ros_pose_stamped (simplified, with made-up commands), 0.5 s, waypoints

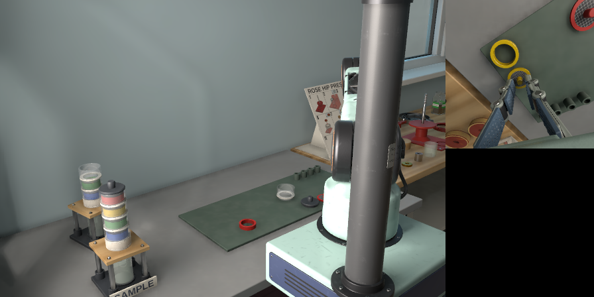R 499 -552 821, 18 -5 -98, 27 96 0, 22. Base. Camera -412 620 1436, 76 -55 -34, -60 -80 -3
pose: {position: {x: 0.4987, y: -0.5522, z: 0.8213}, orientation: {x: 0.134, y: 0.987, z: -0.012, w: 0.092}}
gripper: {position: 0.0219}
base: {forward: 0.0000, left: 0.0000, turn_left: 0.000}

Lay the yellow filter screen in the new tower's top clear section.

pose: {position: {x: 0.4989, y: -0.5521, z: 0.8184}, orientation: {x: 0.134, y: 0.987, z: -0.013, w: 0.093}}
gripper: {position: 0.0089}
base: {forward: -0.0002, left: -0.0002, turn_left: 0.000}
